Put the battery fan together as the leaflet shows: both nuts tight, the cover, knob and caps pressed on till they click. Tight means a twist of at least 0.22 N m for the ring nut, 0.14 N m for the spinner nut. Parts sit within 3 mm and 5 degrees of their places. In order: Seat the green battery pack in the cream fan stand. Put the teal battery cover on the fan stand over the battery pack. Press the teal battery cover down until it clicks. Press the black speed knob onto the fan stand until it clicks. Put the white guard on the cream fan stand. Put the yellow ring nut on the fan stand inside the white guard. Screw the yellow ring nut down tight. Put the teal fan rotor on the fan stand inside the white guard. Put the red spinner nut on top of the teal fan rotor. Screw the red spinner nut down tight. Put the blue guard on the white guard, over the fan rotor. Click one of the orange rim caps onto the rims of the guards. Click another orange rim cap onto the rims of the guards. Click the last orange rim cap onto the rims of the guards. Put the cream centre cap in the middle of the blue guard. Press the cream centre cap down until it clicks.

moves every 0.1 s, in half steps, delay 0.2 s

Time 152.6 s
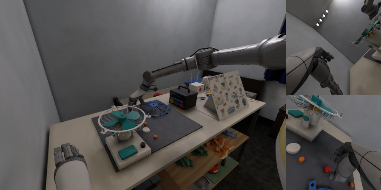C523 R487612438500600500408500460036t514524634i525576636m507577635r489543571e583526422 L445589313440559555524578442103t509510633i525388635m507387635r489387631e533601206

R502532499
R501524497
R501518497t500501500i500498500m500498500
R501508497t501504500i500495500m500495500
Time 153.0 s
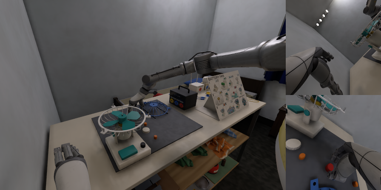C523 R487619439500600499408500460036t514524634i525576636m507577635r489543571e581531420 L445589313440559555524578442103t509510633i525388635m507387635r489387631e533601206

Ri500494500m500495500
Rt501504500i500494500m500495500
Rt501503500i500494500m500495500
Rt501503500i500494500m500495500
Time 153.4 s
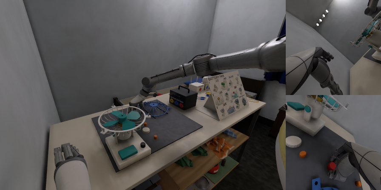C523 R487621439500600500408500460027t515528634i525571636m507572635r489543571e581533419 L445589313440559555524578442103t509510633i525388635m507387635r489387631e533601206

Rt500499500i500499500m500495500
Rm500494500
Rt500505499i500496499m500498499
Rt501513497i499492498m500497498r500500498
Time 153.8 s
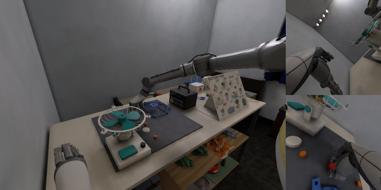C523 R487621439500600500408500460023t515528634i526567636m507567636r489543571e581533419 L445589313440559555524578442103t509510633i525388635m507387635r489387631e533601206

R501492497t501513497i499494498m500498498r500500497
R501468497t501513497i499494498m500496498r500500497
R502438499t501513497i499493498m500495498r500500497e509460514
R501410497t501513497r500500497e513442519
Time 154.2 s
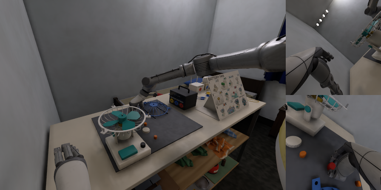C523 R487620438500600500408500460020t515529634i526566636m507567635r489543568e582531420 L445589313440559555524578442103t509510633i525388635m507387635r489387631e533601206

R501396497500498500500t501514497i499492498r500500497e514436516
R501390497t501515496i498491497m500493497r500501497e517438513
R501390497t501517496i498490497r500501497e512438511
R500392494500496500500t501517496r500501497
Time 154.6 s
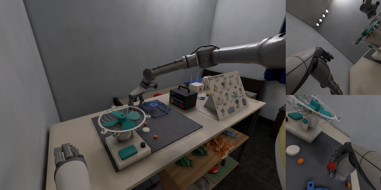C523 R487604439500600500408500460020t515530634i526566636m507567635r489544565e585521423 L445589313440559555524578442103t509510633i525388635m507387635r489387631e533601206

R498396488500490500500t501517496r500501498
R497414480497484499500t501517495
R497434473497478499500t501517495r500502499
R494456464500468500500t502517495
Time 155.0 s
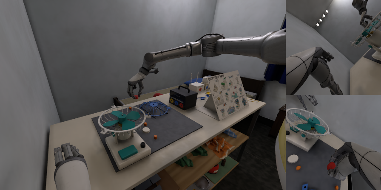C523 R487579437500600500411500455019t515530634i526566636m507566635r489545561e589507425 L445589313440559555524578442103t509510633i525388635m507387635r489387631e533601206

R490474455500460500500t501517495e463496490
R488490441499450498500t502517495
R486496431500442500500t502516495
R487502426500436500500t502516495
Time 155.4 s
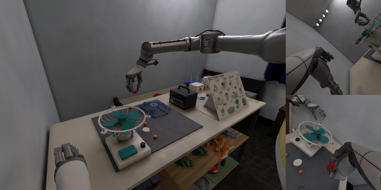C523 R485572430500600500422500437019t515530634i526566636m507566635r489547560e585505424 L445589313440559555524578442103t509510633i525388635m507387635r489387631e533601206

R486504424499434498500t502517495
R484502425499434498500t502517496e420512465
R484502425500434500500t502517496e418508461
R486502424500434500500t502517495e423508457 Le496498501
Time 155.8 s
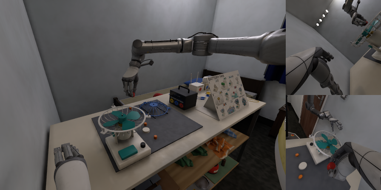C523 R482572414500600500463500407019t515530634i526566636m507566635r489547560e570509419 L445589313440559555524578442103t509510633i525388635m507387635r489387631e533601206

R488504424499436498500t502517495e422510453
R486502424499436498500t502517495m499493497e420510448
R487500426500434500500t502516495e426506446
R487502428500436500500t502516495
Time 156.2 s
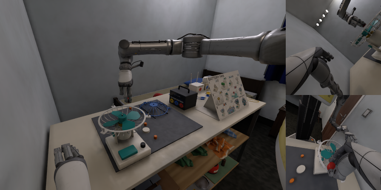C523 R479573400500600500505500400019t515530634i526566636m507566635r489547560e558510412 L445589313440559555524578442103t509510633i525388635m507387635r489387631e533601206

R488502430502438499500t502516495
R491502438502448499500t502516495
R493500450500458500500t502516495
R496498465500470500500t502516496
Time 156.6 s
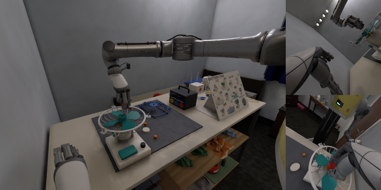C523 R475574383500600500555500417019t515530634i526566636m506566635r489547560e542512399 L445589313440559555524578442103t509510633i525388635m507387635r489387631e533601206

R499498479500480500500t502516496i498489496
R501500491t502516496
R503500497500498500500t502517495
Rt502517496i498490497
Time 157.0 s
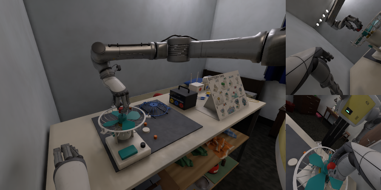C523 R474574376500600499571500429019t515530634i526565636m506566635r489547560e538512395 L445589313440559555524578442103t509510633i525388635m507387635r489387631e533601206

Rt502517496
Rt502517496
Rt502517495
Rt502517495
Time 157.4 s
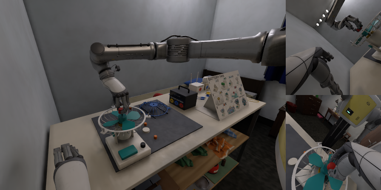C523 R474574376500600500571500430019t515530634i526565636m506566635r489547560e538512394 L445589313440559555524578442103t509510633i525388635m507387635r489387631e533601205

Rt502517495
R504498501t502517495
R505498502t501517495
Rt501517495
Rt501517495m500494498
Rt501517495i498489496
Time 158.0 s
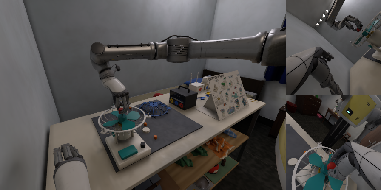C523 R474574376500600500571500429019t515530634i526566636m506566635r489547560e538512395 L445589313440559555524578442103t509510633i525388635m507387635r489387631e533601205

Rt501517495
R504502499t501516495
R506504498t501517495e497498497
R508506497502498499500t501517495
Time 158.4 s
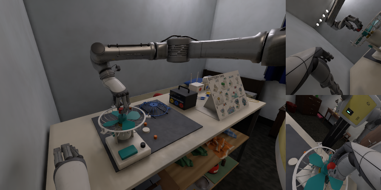C523 R474574376500600500571500429019t515530634i526566636m506566635r489547560e538512395 L445589313440559555524578442103t509510633i525388635m507387635r489387631e533601205

R506506500t501517495
R504510501t501517495
R503512501t501517495
R502508499t501517495
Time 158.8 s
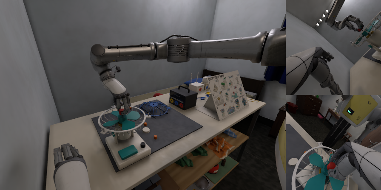C523 R475575376501600500571500430019t515530634i526565636m506566635r489547560e538512395 L445589313440559555524578442103t509510633i525388635m507387635r489387631e533601205

Rt501517495
R504500501t501517495
Rt501517495
Rt501517495
R504500501501524502500t501517496i498490497
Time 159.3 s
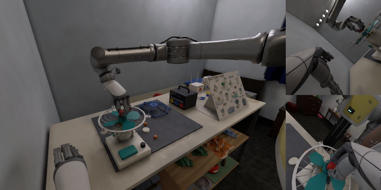C523 R474577376501600500571500430019t515530634i526565635m506566635r489547560e538513394 L445589312440559555524578442103t509510633i525388635m507387635r489387631e533601205

R504502501501564502500t501517496
R503502501499596503500t501517495e570502566
R503502501498614501500t501517495
R503502503498620501500t501517495e601492577
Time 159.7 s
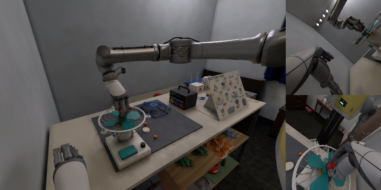C523 R474577376500600501547501412019t515530634i526565636m506566635r489547560e542514399 L445589312441559555524578442103t509510633i525388635m507387635r489387631e533601205

R503502503499622503500t501517495
R503502503499614503500t501516495e590466555 Le499502503
R503502503499596503500t501516496i498489496e565448534
R503502501499584503500t501516496m500493497e534408513
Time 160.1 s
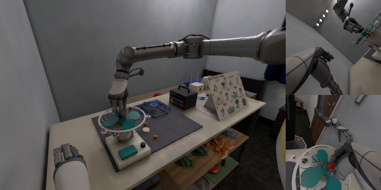C523 R474577376501600501455502411019t515531634i526566636m506567635r489547560e565509417 L445589312440559555524578442103t509510633i525388635m507387635r489387631e533601206

R503502503499576503500t501515496e511390496
R505502502499568503500t501516495
R506502500501562502500t501516495
R506502498499560503500t501516496
